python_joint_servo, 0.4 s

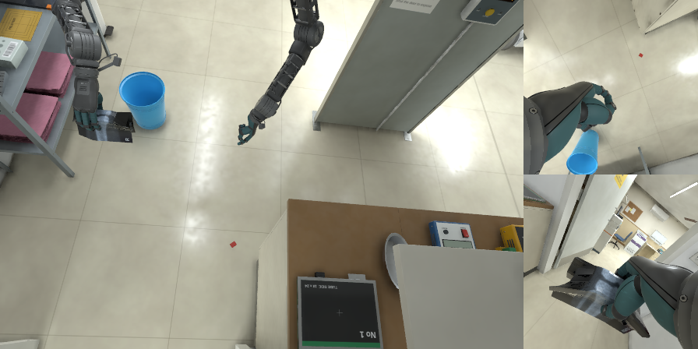R joints 2 51 -10 121 26 -62 35, 531 -328 1022, 21 0 -98, 98 -2 21, 30, tips 15 23 125, 21 67 125, 4 68 125, -13 63 122. L joints -6 28 -32 92 44 -58 121, 356 110 719, 16 -87 -46, 9 -45 89, 0, tips 33 -78 94, 28 -110 121, 6 -40 64, -10 -37 59. Torso joints 618. Base. Camera 1089 57 1910, -41 14 -90, 0 99 15
right.servo_j([0.039, 0.884, -0.174, 2.113, 0.452, -1.088, 0.615])
right.gripper.move(0.030)
right.move_thumb(0.015, 0.023, 0.125)
right.move_index(0.021, 0.067, 0.125)
right.move_middle(0.004, 0.068, 0.125)
right.move_ring(-0.013, 0.063, 0.122)
left.servo_j([-0.106, 0.489, -0.558, 1.609, 0.765, -1.006, 2.117])
left.gripper.move(0.000)
left.move_thumb(0.033, -0.078, 0.094)
left.move_index(0.028, -0.110, 0.121)
left.move_middle(0.006, -0.040, 0.064)
left.move_ring(-0.010, -0.037, 0.059)
torso.move(0.618)
base.move(0.000, 0.000, 0.000)

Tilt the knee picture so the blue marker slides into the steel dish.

right.servo_j([0.038, 0.885, -0.172, 2.113, 0.454, -1.088, 0.614])
right.gripper.move(0.015)
right.move_thumb(0.016, 0.030, 0.124)
right.move_index(0.021, 0.064, 0.125)
right.move_middle(0.004, 0.065, 0.124)
left.servo_j([-0.105, 0.488, -0.558, 1.609, 0.764, -1.006, 2.118])
left.move_thumb(0.032, -0.079, 0.095)
left.move_index(0.029, -0.110, 0.121)
left.move_middle(0.005, -0.039, 0.064)
base.move(0.013, -0.001, 0.045)
